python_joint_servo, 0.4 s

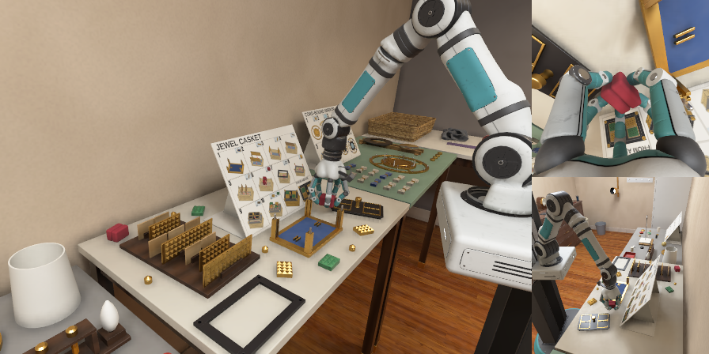R joints 28 30 115 0 34 -24, 479 -223 53, 1 0 -100, 100 -7 1, 48, tips 0 -33 147, 28 -9 146, 18 27 147, -19 24 146, -21 -7 144. Torso joints 665. Base. Camera 290 831 518, 35 -87 -35, -92 -38 5
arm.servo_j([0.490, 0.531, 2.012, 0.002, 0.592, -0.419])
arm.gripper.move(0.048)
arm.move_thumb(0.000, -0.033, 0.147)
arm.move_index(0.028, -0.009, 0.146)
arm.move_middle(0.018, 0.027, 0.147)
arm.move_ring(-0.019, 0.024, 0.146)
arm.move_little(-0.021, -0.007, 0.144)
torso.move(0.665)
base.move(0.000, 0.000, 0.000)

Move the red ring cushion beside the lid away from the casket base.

arm.servo_j([0.537, 0.549, 1.957, -0.006, 0.633, -1.110])
arm.gripper.move(0.033)
arm.move_thumb(0.000, -0.013, 0.139)
arm.move_index(0.005, -0.002, 0.135)
arm.move_middle(0.005, 0.005, 0.135)
arm.move_ring(-0.002, 0.006, 0.134)
arm.move_little(-0.008, -0.004, 0.137)
